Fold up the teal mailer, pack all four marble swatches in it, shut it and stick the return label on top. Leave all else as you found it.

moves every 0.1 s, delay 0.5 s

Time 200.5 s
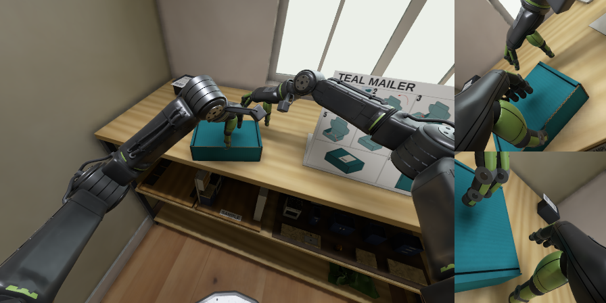C543 R524591394487596525419475553094t515491624i521600626m504602625r487603622l473602604e590554306 L503583358505599513464514408067t515494624i521412625m504413625r487412621l473412610e430578306

R507469457498502502500t499510499i500491499m500488500r500488500l500489502e531482478 L457486484502506498500t500490500i500512500m500512500r500512500l500508499
R508473453498502502500t499512500i500488500m500488500r500488500l500489501 L452494483502505499500t500491500i500512500m500511500r500511500l500510500
R508475452497502502500t500512500i500488500m500488500r500488500l500488500 L452495483501505499500t500490500i500505500m500505500r500505500l500510500
R509476452497502502500t500511500i500488500m500488500r500488500l500488500 L453494484501505499500t500496500i500504500m500503500r500503500l500505500
R509476452497502502500t500510500i500488500m500488500r500488500l500487500 L453494484501506499500t500496500l500503500
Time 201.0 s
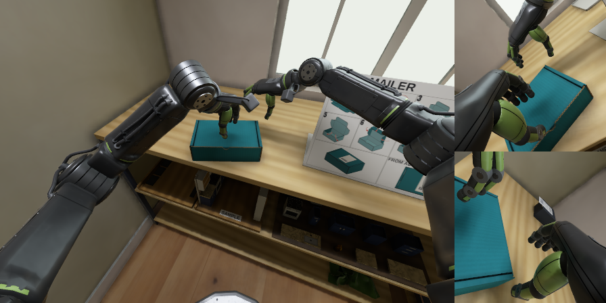C543 R525581389486596523421475556074t516503625i521592626m504590625r487592622l473594607e592550305 L498574357507599515460516410046t515484625i521423625m504423625r487423621l473421610e425573307

R509475452497502502500t500509500i500488500m500488500r500488500l500488500 L452494484502506499500t500496498i500504499m500502499l500501500
R509475452497502501500t500510500i500488500m500495500r500494500l500495500e520489473 L452494484502505499500t500499500i500501500m499500500
R509476452497502501500t500509500i500495500m500496500r500494500l500495500 L452494483502505499500t499500500i500499500m500501500
R508477455498501502500t500504500i500496500m500498500r500497500 L453494483501505499500m500500501
R505486472t500500499i500499500m500499500 L453495484501505499500
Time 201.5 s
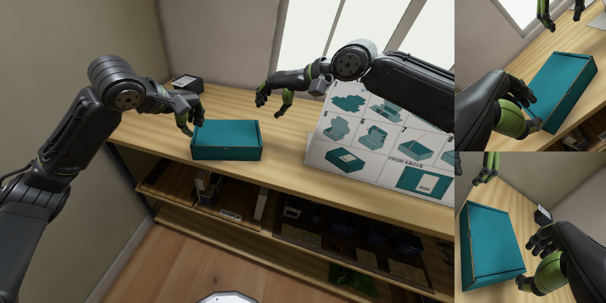C543 R530565362483596520425474560036t515520624i521573625m504569625r487571622l473573609e611541289 L471570348511598517450521416022t515472625i521435626m504435625r487434621l473433609e399576295

R502494490499500500500t501505498i499495499m500498499 L456495485502505500500
Rt500501500i500499500m500499500 L472497491501503500500
R500499500499500500500t500505499i500497499m500498499
R501500500t501510497i500495498m500497499
Rt501513496i499493498m500496499
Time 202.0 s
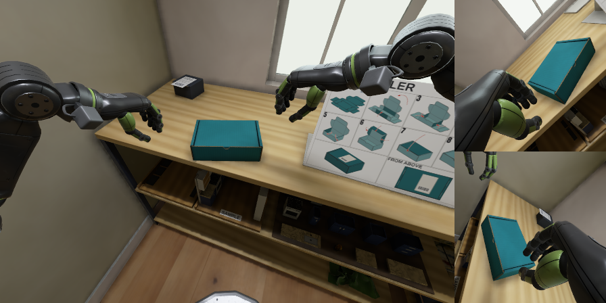C543 R534555341481596518427474563017t515530625i521563626m504562625r487562622l473564609e619539277 L448568341515597520444525421020t515471624i521436625m504436625r487435621l473433609e383576280

Rt501508498i500496499m500498500
Rt499492503i500506502m500503501
L500498498
L501498498
L501499498
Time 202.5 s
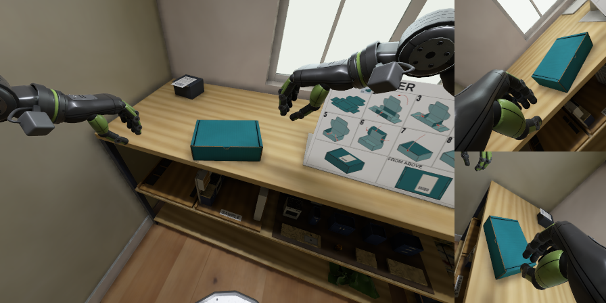C543 R534554341481597517427475564004t516538622i521557624m504559624r487562622l473564609e620538276 L438567338516597520441526424020t515471624i521435625m504435626r487435621l473433609e376575269

hold
hold
hold
B503501497
B513505487
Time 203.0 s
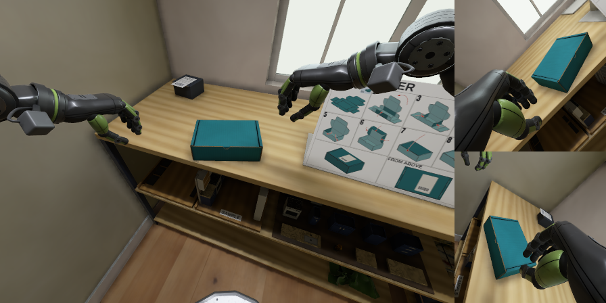C543 R534554341481597517427475564013t515533624i521561625m504561625r487562622l473564609e620538276 L439567338516597520441526424020t515471624i521435625m504435626r487435621l473433609e376575269

B526511474
B539516462
B548519454
B553520449
B554520448
B550519451
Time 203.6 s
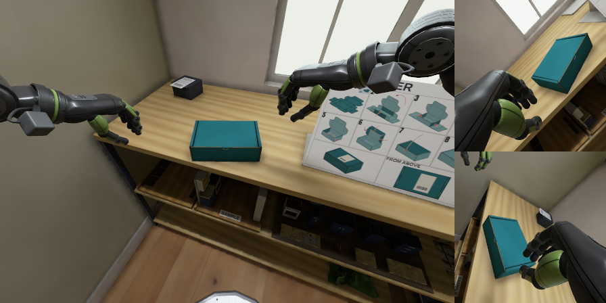C543 R534554341481597517427474564013t515533624i521561625m504561625r487562622l473564609e619539278 L438566338516597521441526424020t515471624i521435625m504435626r487435621l473433609e375575271

B542517458
B531512469
B518507482
hold
hold
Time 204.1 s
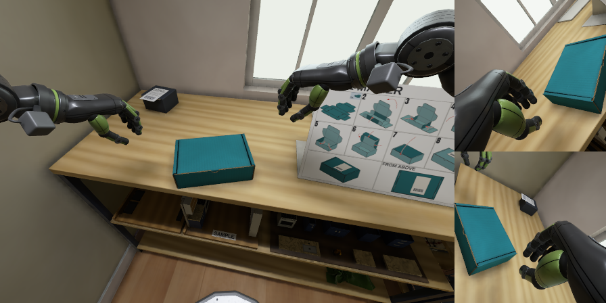C543 R534554341481597517427475564013t515533624i521561625m504561625r487562622l473564609e621538276 L439567338516597520441526423020t515471624i521435625m504435626r487435621l473433609e376575269

hold
hold
hold
hold
hold
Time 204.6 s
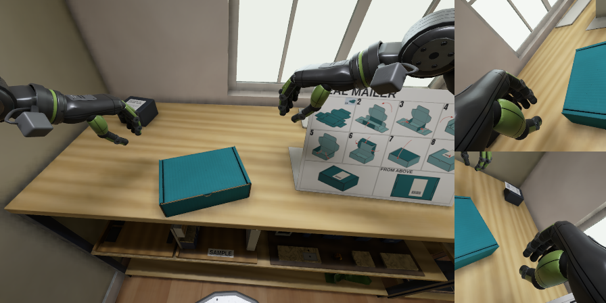C544 R535554339481597517427475564013t515533624i521561625m504561625r487562622l473564609e621538274 L439567336516597520441525423020t515471624i521435625m504435626r487435621l473433609e376575267

hold
hold
hold
L490500514507498496500
L480500528513495492500
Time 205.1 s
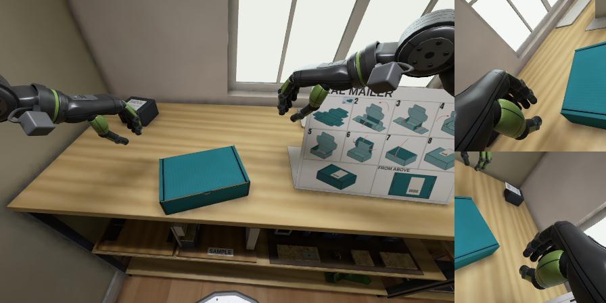C543 R534554341481597517427475564013t515533624i521561625m504561625r487562622l473564609e620538276 L438567338516597520441525423020t515471624i521435625m504435626r487435621l473433609e376575269

L475501533516494491500
L475502533517494491500
L476504533517494492500
L477505532516494492500
L477506532516494491500
